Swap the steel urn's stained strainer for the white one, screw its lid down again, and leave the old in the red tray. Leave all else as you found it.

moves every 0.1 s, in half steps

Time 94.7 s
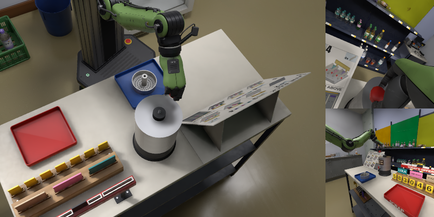C561 R531731387501600498521498402014t514527624i515568625m507545562r490543556e478716458

R557552579500470500500
R549560580502472500500
R543566582502474500500
R537572579500474500500
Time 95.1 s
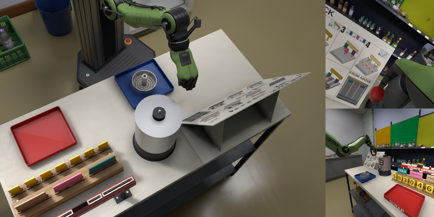C561 R542744403501600499541499409014t514527624i515568625m507545562r490543556e480727470

R531574578500474500500
R527578578500476500500
R523578575500476498500
R521582575500476500500
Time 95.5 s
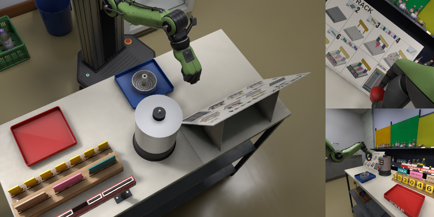C561 R547760419501600499557498418014t514527624i515568625m507545562r490543556e478737483

R522582571500478500500
R519586565502480500500
R516586556500482500500
R511576540500488500500
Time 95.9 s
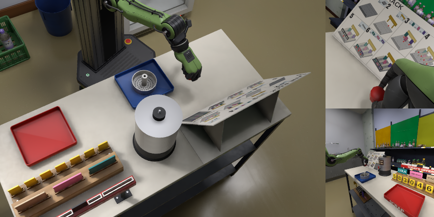C561 R551778433501600499569499428014t514527624i515568625m507545562r490543556e476742495

R506560521500494500500
R503532506
hold
R500500500
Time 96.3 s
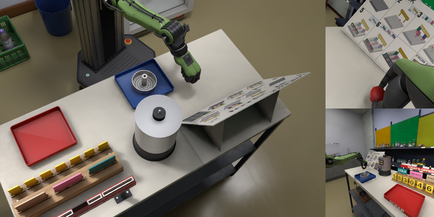C561 R552786436501600500571499430014t514527624i515568625m507545562r490543556e476743498

hold
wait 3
R502498498
hold
Rt503519494
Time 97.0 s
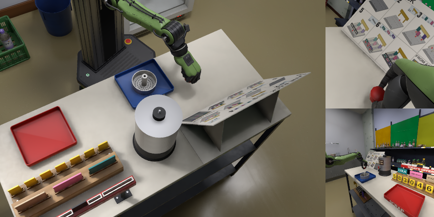C561 R552786435501600500571499430014t514527624i515568625m507545562r490543556e476743498

hold
R500500500
R500504500502506496500
R498512500507516491500
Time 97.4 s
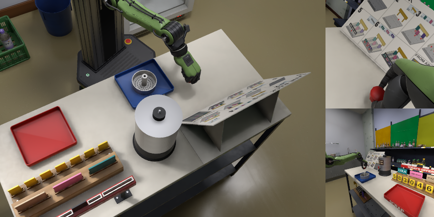C561 R552787435503600501569498428014t515527624i515568625m507545562r490543556e476743498

R498516500512522487500
R496514498512524487500
R496512498512524485500
R496512500510524485500
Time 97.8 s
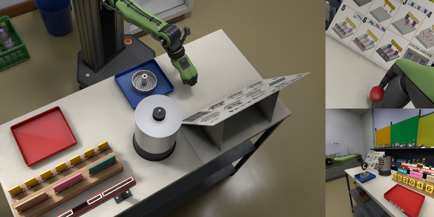C561 R552790435514599508555499416014t515527624i515568625m507545562r490543556e474744498

R498512500510524483500
R498510500510524483500
R496514500510522485500
R496522500505516489500
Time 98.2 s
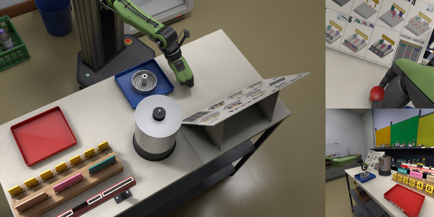C561 R552793435527596511540499408014t515527624i515568625m507545562r490543556e471745499

R498524500503510492500
R500520502
R500514502
hold
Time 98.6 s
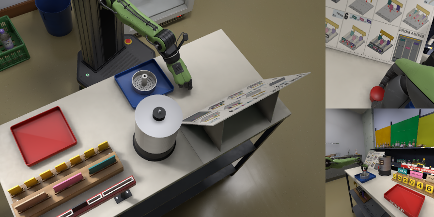C561 R552796435530595511538499407014t515527624i515568625m507545562r490543556e471745500

R500502500500500500500
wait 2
Rt501510498i502490498
Rt500501500i500500501
Rt500499500i500501500
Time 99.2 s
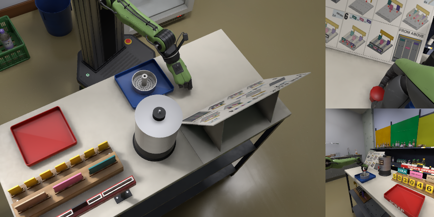C561 R551796435530595511538499407016t515527624i515569625m507545562r490543556e471745500

Rt500498500i500502500
Rt500497499i500503499
Rt500493500i500506500m500499503r500499502
Ri500505500m500498507r500499505
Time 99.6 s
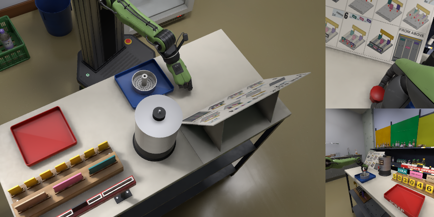C561 R551797435530595512538500407022t515523624i515573625m507545563r490542556e471745500

Ri500502500m500498507r500497506
Rm500499507r500498506
Rm500500505r500500505
R498486500
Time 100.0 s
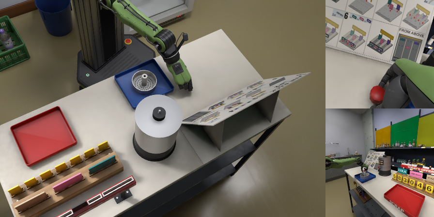C561 R551797435530595512538499407026t515518624i515575625m507543572r490540564e471745500

R492464497500502500500r500500502
R487444490496504500500m500500501
R486434482492502497500
R487426474479496493500
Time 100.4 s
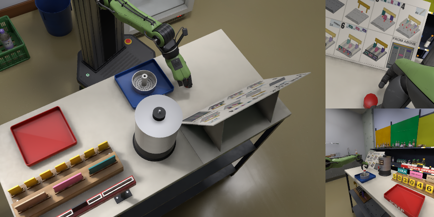C561 R549786433531595508536497407026t515518624i515575625m507543574r490540566e468745499

R490422467459484487500
R490424465446478484500
R490430467440476483500
R492430465439478485500
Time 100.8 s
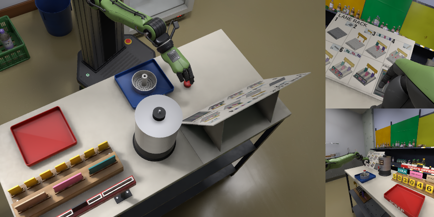C561 R547770425541589480546461420026t515518624i515575625m507543574r490540566e458746499

R493426459439480491500
R493418453445484506500
R492410447455490523500
R493404441464496536500
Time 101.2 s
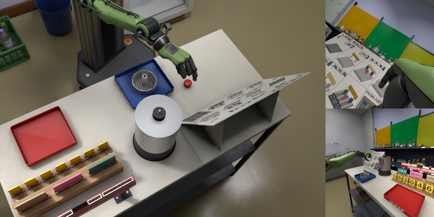C561 R546752414542577452557437447026t515518624i515575625m507543574r490540566e454745493

R489408438471500543500
R483412438478504548500
R475418435486506551500
R471428436496508552500
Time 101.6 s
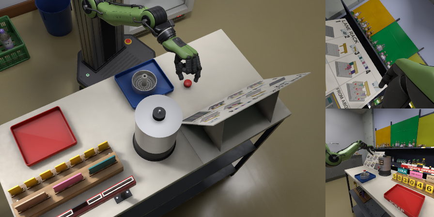C561 R541733401515578439575451456026t515518624i515575625m507543574r490540566e461738479

R471444442506510549500
R468458448513510544500
R462466449515510540500
R454474444516510536500
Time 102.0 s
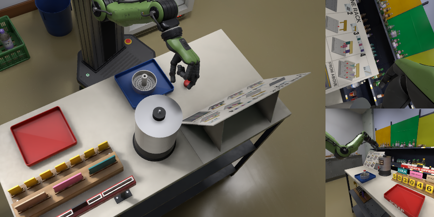C561 R533724389483582444584482448026t515518624i515575625m507543574r490540566e472726466

R445482435515514530500
R449502440512514520500
R463526457507510511500
R478532477
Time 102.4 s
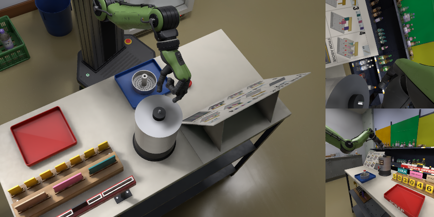C561 R523724378466582454580500440026t515518624i515575625m507543574r490540566e474718458

R491516493500502500500
hold
hold
R500500500
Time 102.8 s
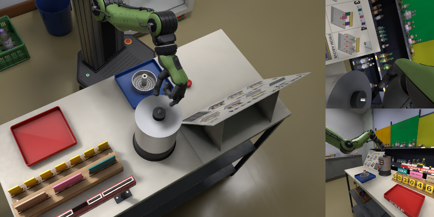C561 R522726377465582455580500439026t515518624i515575625m507543574r490540566e473718458

R498510496500500500500t500493500i500507500
R495528491
R493544489
R491552487500502500500
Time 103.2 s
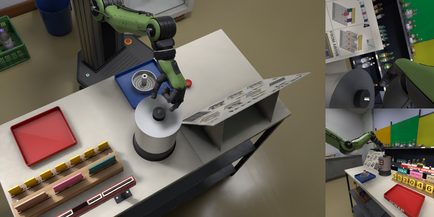C561 R521732375465582455579500439035t514512624i515582625m507543574r490540566e472719458

R491550487
R493544489
R495534493
R495524495
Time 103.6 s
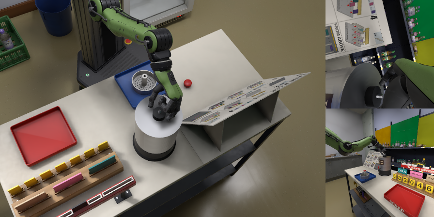C561 R519741373465582455579500439036t514512624i515582625m507543574r490540566e470721460

R496516498
hold
hold
hold
Rt500510500i500491500
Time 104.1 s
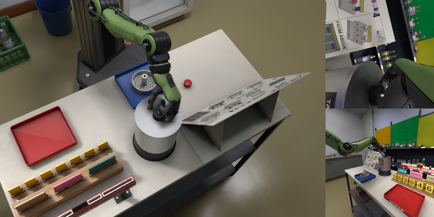C561 R519743372465582455579500439036t514512624i515582625m507543574r490540566e469722460

Rt500514500i500488500
Ri500488500
Rt501503500i501497500
Rt501507498i501492498m500500498r500501498
Rt502514496i502486496m500500497r500500497
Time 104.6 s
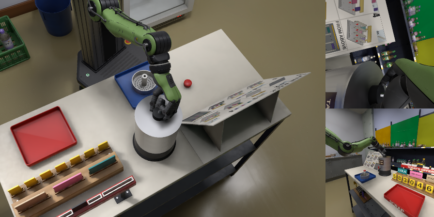C561 R519743372465582455579500439020t515522624i515572625m507543573r490540565e469722460

R500488500t501515496i502486496m500500497r500500497
R502466500500502500500t501517496i502484496m500500497r500500497
R502444500m500500497r500500497
R500438502500504500500m500500497r500500497
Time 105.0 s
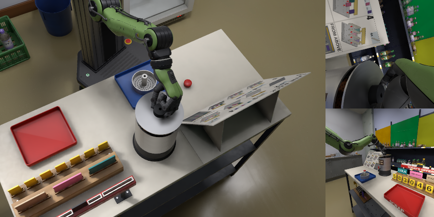C561 R519736372464582455578500438019t515523624i515571625m507543569r490540561e470720458

R490440503500506500500i502484497m500500497r500500497
R473446507500510500500
R446462514500516500500m500500497r500501498
R419482523500524500500
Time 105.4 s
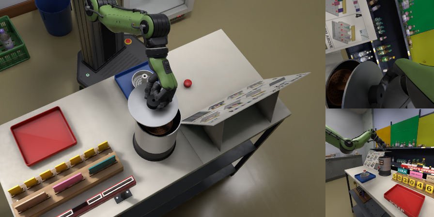C561 R511726374460582459572500431019t515523624i515571625m507543565r490541558e468717456

R402498529500530500500
R398510530500534500500m500501498r500501499
R400522531500534500500
R404532531502534500500
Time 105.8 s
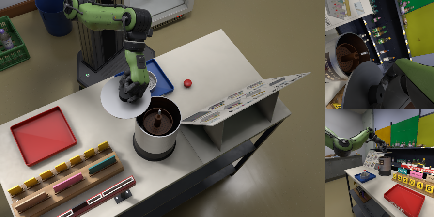C561 R490729381452582469553499415020t515523624i515571625m507544563r490542557e450720457

R411546534502532500500m500501499r499501499
R419558537500528500500
R429570540500522500500
R441578539502514500500
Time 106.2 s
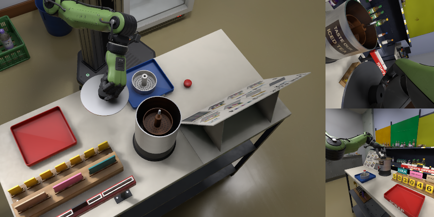C561 R473743389447582479536499407020t515523624i515571625m507545562r489543556e433721462

R453586541502502502500
R463592540500492500500
R469596541500480500500
R471598541500468500500
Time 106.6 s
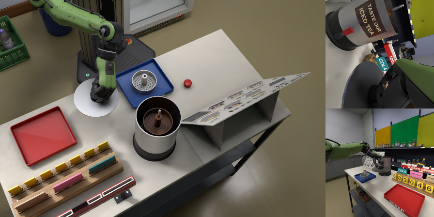C561 R465763397449582474545500411020t515523624i515571625m507545562r489543556e418723471

R473596539500458500500
R476592535500448500500
R483582526500450500500
R490570517502460498500
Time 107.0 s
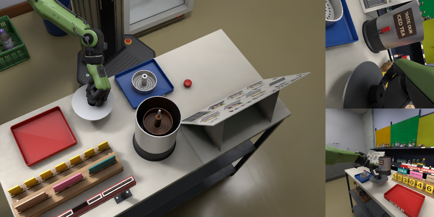C561 R460781403460582459573500431020t515523624i515571625m507545562r489543556e404719479

R497548510500474498500
R502522504500488500500
R502504502
hold
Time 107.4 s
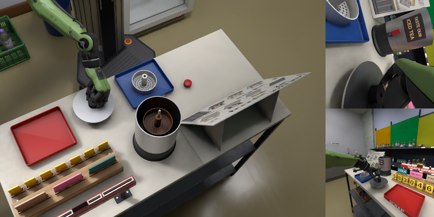C561 R460786404464582455578500438020t515523624i515571625m507545562r489543556e403720481

hold
R500518500500494498500
R498538500500490496500
R498542500500492496500
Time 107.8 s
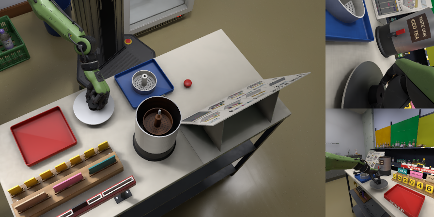C561 R460791403467583454581499441020t515523624i515571625m507545562r489543556e404721483

R500532500500494498500
R500522500
R500514500500498500500
R502506500
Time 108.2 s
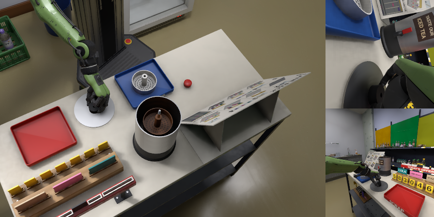C561 R460796403469583453582499443020t515523624i515571625m507545562r489543556e406725485

hold
R500500502
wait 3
Rt501508499i501492499
Rt499500500i500499500
Rt500499500i500501500
Rt500498500i500503500
Rt500497500i500504500
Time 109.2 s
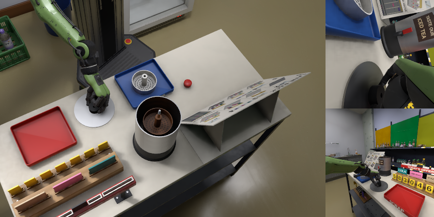C561 R460796403469583453582499443024t515521624i515574626m507545562r489543556e406725485

Rt500492500i500507500m500499503r500499502
Rm500499506r501498506
Rr501497507
Rm500500506r500499506
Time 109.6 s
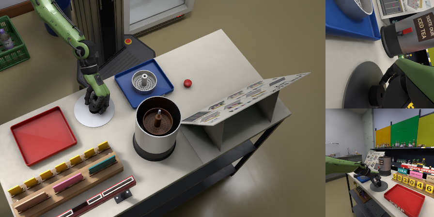C561 R460796403469583453582499443034t514513624i515580626m507544568r490540562e406725485

Rm500500506r500500504
R504490504500498500500r500500503
R509470513
R514452516500502500500m499500501
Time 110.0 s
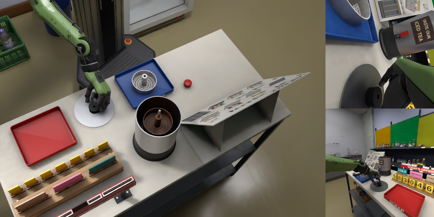C561 R461792405469583453582499443034t514513624i515580626m507544573r490540566e405723484

R521446511500510500500
R527444497500522498500
R532440482502538498500
R534440472505550495500
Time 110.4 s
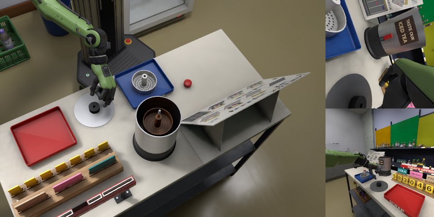C561 R467779404462584461569498428034t514513624i515580626m506544574r490540566e407723481

R532444471507554491500
R527448473509556489500
R523450473510556485500
R521450472508556483500
